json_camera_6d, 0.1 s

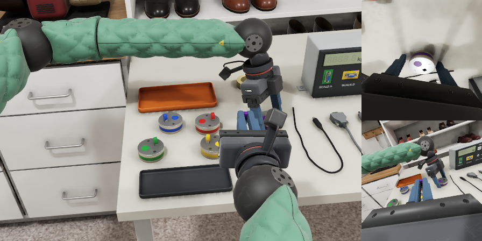R 120 -4 719, 1 -53 85, 100 1 -1, 7. L 216 -2 947, 28 87 41, 61 -49 62, 78. Camera 585, -5 -81 -59
{"right": {"position": [0.120, -0.004, 0.719], "rotation": [-0.001, -0.848, -0.529, 1.000, 0.005, -0.011], "gripper": 0.007}, "left": {"position": [0.216, -0.002, 0.947], "rotation": [-0.739, -0.079, 0.669, 0.613, -0.491, 0.619], "gripper": 0.078}}

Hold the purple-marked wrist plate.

{"right": {"position": [0.120, -0.004, 0.719], "rotation": [0.002, -0.847, -0.531, 1.000, 0.008, -0.009], "gripper": 0.000}, "left": {"position": [0.216, -0.001, 0.947], "rotation": [-0.740, -0.079, 0.668, 0.612, -0.491, 0.620], "gripper": 0.038}}
